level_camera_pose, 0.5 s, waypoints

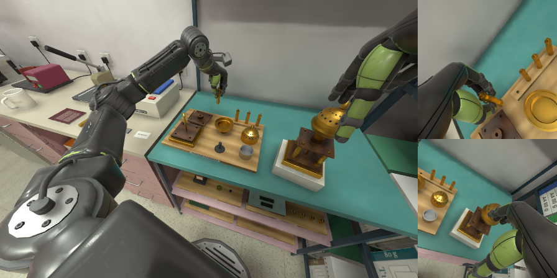R 210 131 185, 0 100 0, 50 0 87, 96, tips 15 -12 123, 21 106 124, 4 106 125, -13 107 122, -28 104 102. L 38 292 543, 0 100 1, -64 1 -77, 6, tips 16 -36 124, 24 -59 125, 6 -54 125, -9 -41 57, -21 -40 52. Camera 1326, 0 72 69, 100 0 0
R552533296500600500550500587096t500500500i500500500m500500500r500500500l500500500 L509573386500600501436501423006t500500500i500500500m500500500r500500500l500500500

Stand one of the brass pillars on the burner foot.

R552532296500600500550500587096 L480574377500600500436500423000t500486495i498508497m500508496r499500500l500499499
